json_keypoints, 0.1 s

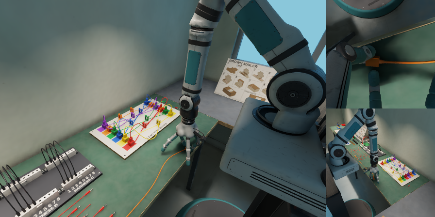R 338 -44 782, -9 1 -100, 98 19 -9, 94, tips 0 -26 149, 112 -36 129, 68 93 131, -21 10 148, -96 -31 141. Base. Camera 162 532 1367, 41 -74 -54, -85 -52 7
{"arm": {"points": [348.7, -44.6, 901.3, 282.4, -54.6, 786.6, 393.8, -32.6, 776.9], "thumb": [0.0, -26.3, 148.6], "index": [112.0, -36.4, 129.2], "middle": [67.7, 93.1, 130.7], "ring": [-21.4, 9.9, 147.7], "little": [-95.6, -31.3, 141.3]}, "base": [0.0, 0.0, 0.000]}

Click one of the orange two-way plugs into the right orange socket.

{"arm": {"points": [348.9, -47.3, 907.3, 282.0, -47.6, 792.9, 394.1, -42.6, 782.8], "thumb": [0.0, -23.7, 147.6], "index": [111.1, -35.6, 129.8], "middle": [68.9, 94.7, 128.9], "ring": [-16.9, 17.0, 147.7], "little": [-95.4, -31.3, 141.4]}}
